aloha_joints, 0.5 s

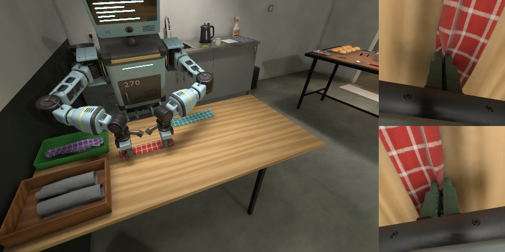R joints 100 37 -94 100 -100 78 -24, 476 -159 14, -6 6 -100, 100 -5 -6, 6. L joints 101 16 -95 86 -97 79 -22, 483 26 15, -8 -6 -100, -100 4 7, 3. Torso joints 425. Base. Camera 1231 -108 681, -76 28 -59, 38 93 -4
[1.764, 0.280, -1.659, 1.502, -1.697, 1.373, -0.378, 0.03, 1.740, 0.648, -1.633, 1.738, -1.737, 1.367, -0.419, 0.05, 0.425, 0.000, 0.000, 0.000]

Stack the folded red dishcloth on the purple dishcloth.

[1.772, 0.288, -1.656, 1.520, -1.689, 1.384, -0.367, 0.02, 1.752, 0.653, -1.631, 1.756, -1.740, 1.382, -0.397, 0.04, 0.425, 0.000, 0.000, 0.000]
